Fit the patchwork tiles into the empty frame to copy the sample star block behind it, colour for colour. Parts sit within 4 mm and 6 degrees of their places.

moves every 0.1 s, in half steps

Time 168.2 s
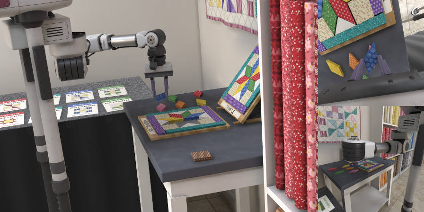C516 R491634759500600501400500500037e408582797

R522500385500536500500
R522500385500536500500
R522502385498536499500e603504488
R522504385498536499500e606506483
R522510387498538501500e613508474
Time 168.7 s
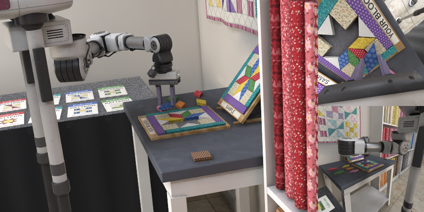C516 R497635727500600501406500533037e434581795

R522518393500538500500
R516524409500532500500
R513526431498526501500
R509518460498518499500
R502512480499510498500
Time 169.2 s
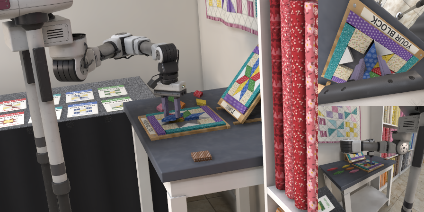C516 R500640709500600500416500555037e456583787

hold
hold
hold
R502500499
hold
R500500500
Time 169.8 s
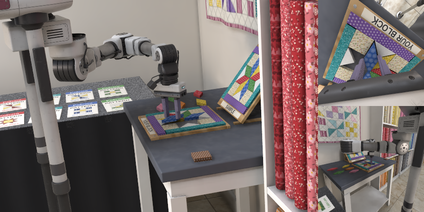C516 R501641708501600500417500555037e457583787

hold
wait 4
R500506500
R500512500498500501500
R498514501
R498514501
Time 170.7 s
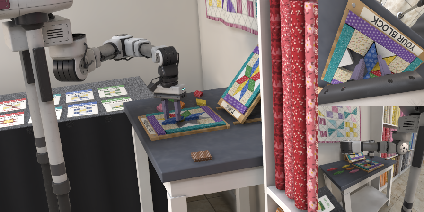C516 R500643708501600500417501555037e456585787

R498510501
R498506499
R498504499
R498502501
hold
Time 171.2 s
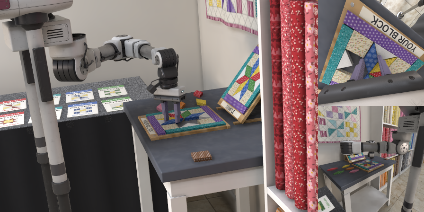C516 R500645708501600500417501555037e456585787

hold
hold
R500500500500500500510
R500500500500500500508
hold
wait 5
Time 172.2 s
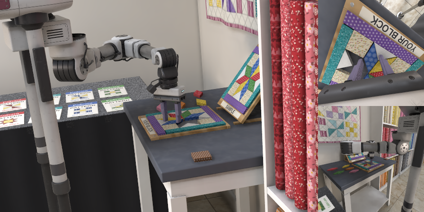C516 R500645708501600500417501555045e456585787

R501484502
R500470506500500500507
R500464527500498500500
R502466554501496502500
R505472584500492500500
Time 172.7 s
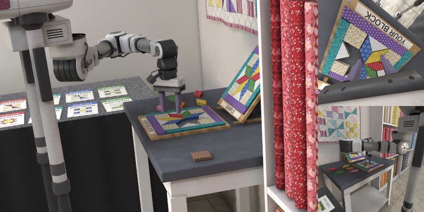C516 R500637717500600500416500554052e451582790

R504482603500490500500
R503492614500488500500e406510528
R504498616502486499500
R504502616502486499500
R504502618501486502500
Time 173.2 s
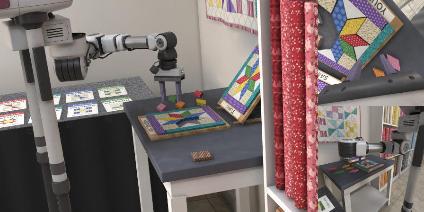C516 R501635747501600500410501543052e427583796

R504500618500486500500
R504500616502486499500
R504502616502488499500
R504504616502488499500
R503510614500486500500e477512501
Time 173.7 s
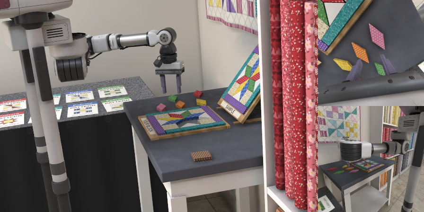C516 R502636779500600500405500532052e414583797

R504518610500486500500
R503524591502488499500
R503524570502490499500
R502518541
R502512520502498499500
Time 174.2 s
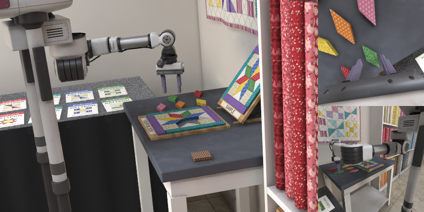C516 R502641798500600500403500524052e412586797

R502506506502498499500
hold
hold
hold
hold
R500512500
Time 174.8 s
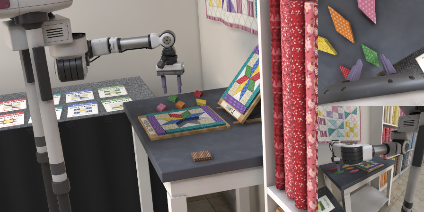C516 R502642798500600500403500523052e412586797

R500524500
R498528501
R498522501
hold
R502502499
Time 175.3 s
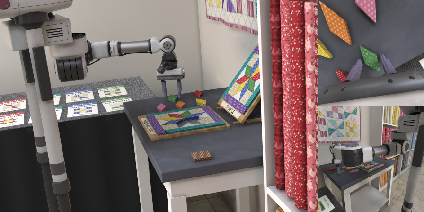C516 R502647798500600500403500523052e412589797

R502500499500500500482
hold
hold
hold
hold
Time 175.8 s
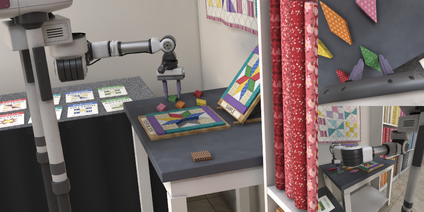C516 R502647798500600500403500523038e412589797

hold
hold
R500500500500500500496
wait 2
R499478498
R500458492
R501448470500502500500
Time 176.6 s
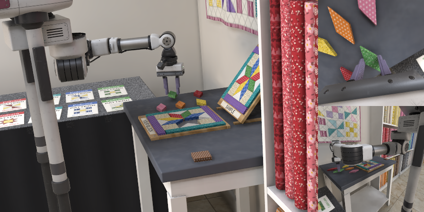C516 R502641797501600501403501523037e412587797

R504452444498504501500
R507464412500508500500
R506478389500510500500
R507488377500512500500e537502499
R507496377498514501500e546506499
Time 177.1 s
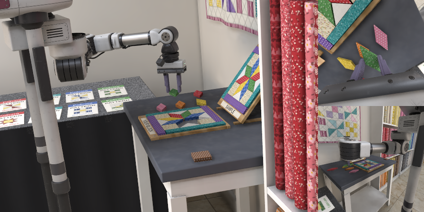C516 R504634770501600501405500532037e417583797

R507502377498514501500
R507502377498514501500
R508502376500514500500
R508500376500512500500
R507500377498512501500
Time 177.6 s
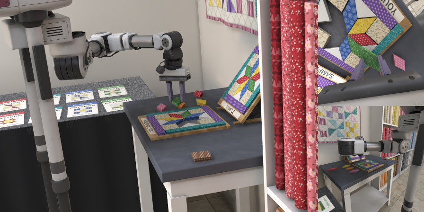C516 R506635737501600501410500543037e435581795

R507502377498514501500
R507510379500514500500
R507520385500512500500
R506524402498512501500
R505524425498510501500
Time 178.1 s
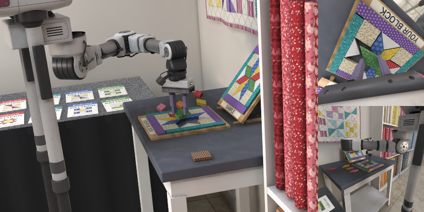C516 R508639707500600500415500553037e460581785

R503518455499506498500
R502512479499504498500
hold
hold
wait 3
R500506500
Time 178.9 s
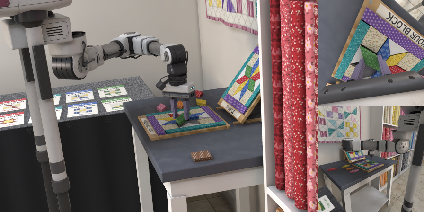C516 R508641703501600500417501555037e465583782

R500512500
R498514501
R498512501
R498510499
R499508498
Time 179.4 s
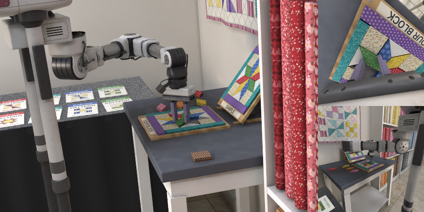C516 R508644703501600500417500555037e465584782

hold
hold
hold
R500500500500498500510
R500500500500498500508
hold
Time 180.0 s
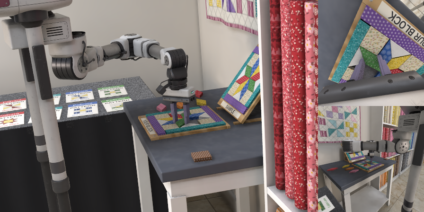C516 R508645703501600500416500555037e465584782

hold
hold
hold
hold
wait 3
R500484500
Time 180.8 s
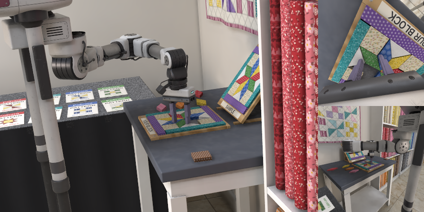C516 R508644703501600500416500555045e465584782

R500468506500500500507
R505464530
R512466555500498500500
R519474584500496500500
R524484606500494500500
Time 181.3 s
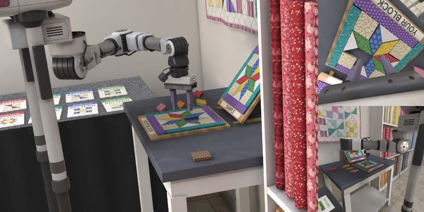C516 R511636717501600500415501553052e457580787

R525492618501492502500
R526498620500492500500
R526500620500492500500
R525500618500490500500e451512517
R525500618502490499500
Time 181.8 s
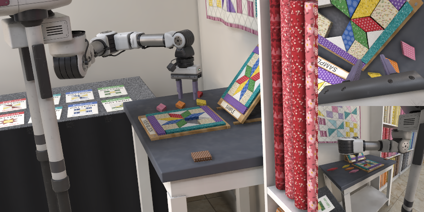C516 R518635749500600499411501546052e441581793

R525502618502492499500
R525502618500492500500
R528500619500492500500
R527502617502492499500
R525504618502492499500
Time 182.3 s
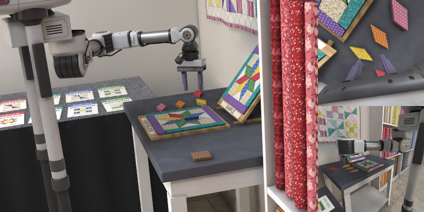C516 R524636781500600500408500539052e435581795

R527510615502492499500
R525518611502492499500
R522524594502492499500
R517526570502494499500
R511520543502496499500
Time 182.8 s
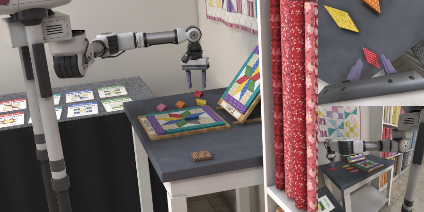C516 R529641806500600500406500533052e440582794

R508512519
R504504505
hold
hold
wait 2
R500512500e500516500
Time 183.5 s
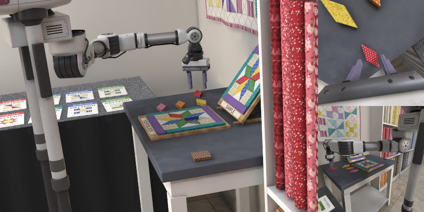C516 R530642807500600500406500533052e441583793

R500524500498498501500e497522503
R500528500
R501518502
R500512500
hold
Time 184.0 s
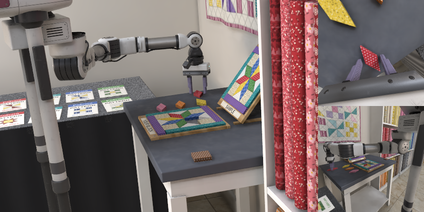C516 R530647807500600500405500532052e441587793

hold
R500500500502500499482
hold
hold
hold
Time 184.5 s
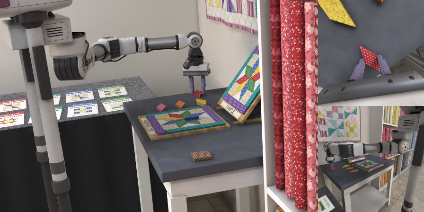C516 R530647807500600500405500532038e441587793

hold
hold
R499478498500500500496
R498458492
R496448472500498500500
R494452447498494501500
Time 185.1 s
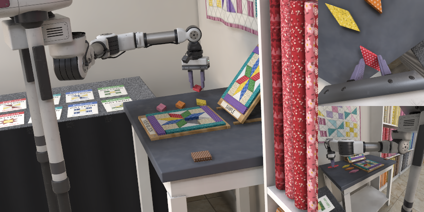C516 R529639803500600500405500531037e440583794

R492464417498490501500
R487476395500486500500
R486488385500484500500
R485496383498484501500
R485500383498482501500
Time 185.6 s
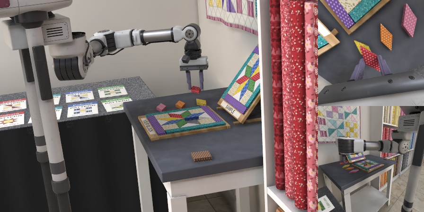C516 R526634775500600500402500518037e438580794

R485502383498482501500
R485500383500482500500
R485500383500484500500e533502490
R485500383498484501500e542504485
R485502383498482501500e545504484
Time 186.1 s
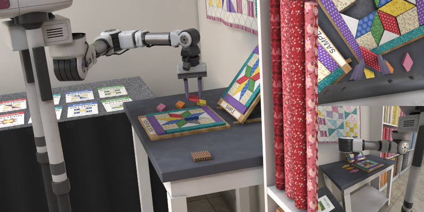C516 R522635743500600500400500502037e445580792

R486500385500482500500
R486502385500482500500
R486512385498482501500
R488520391498482501500
R489524409500486500500
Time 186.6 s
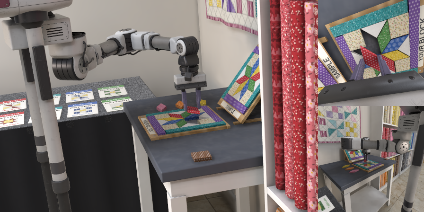C516 R519637713500600501401500485037e461579784

R491524430499488498500
R495518457498492499500
R499512482498494501500
R500506494
R499502498500500500500
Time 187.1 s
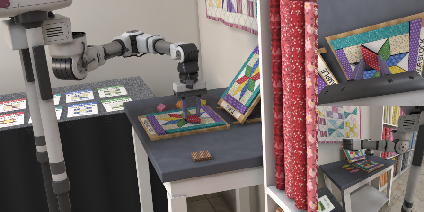C516 R518641705500600500402500480037e468581780

hold
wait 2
R500504500
R500510500
R500514500
R500514500
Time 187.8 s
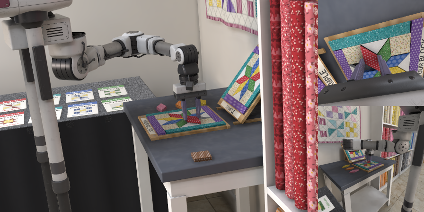C516 R518643705500600500402500480037e468582780

R499510498
R499508498502500499500
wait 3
R500500500500500500510
R500500500500500500508
hold
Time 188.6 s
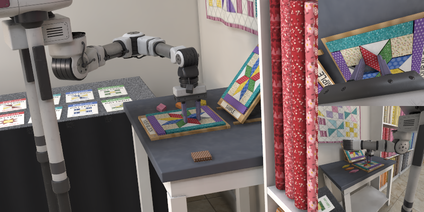C516 R518645705501600501402501480037e468582780

hold
hold
hold
hold
hold
R501486502
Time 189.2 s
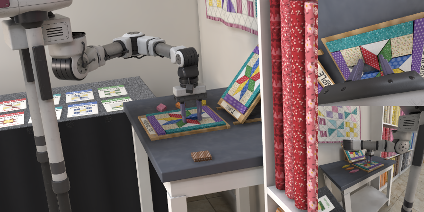C516 R518644705501600501402501480045e468582780

R502472508500500500507
R505466530500502500500
R511468555500504500500
R518476587500508500500e449498532
R522484608500510500500
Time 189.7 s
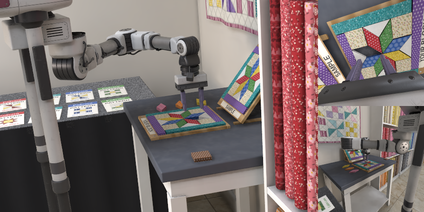C516 R521637719501600501401501484052e461579784

R524494620498512501500
R524498622500512500500
R523502623500512500500
R524504622500512500500
R524510620500514500500
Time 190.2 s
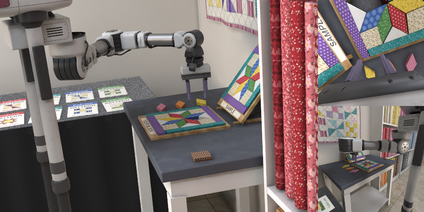C516 R527637752500600499400500495052e447580791

R522516614502514499500
R519520597502510499500
R516522573502508499500
R509516543502506499500
R504510522500504500500
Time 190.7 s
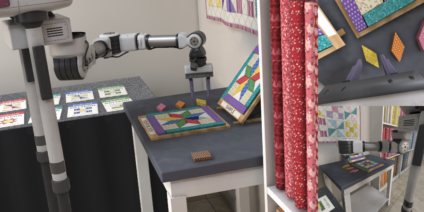C516 R531641772500600500400500504052e443582793

hold
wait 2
R500500500
hold
hold
R500512500
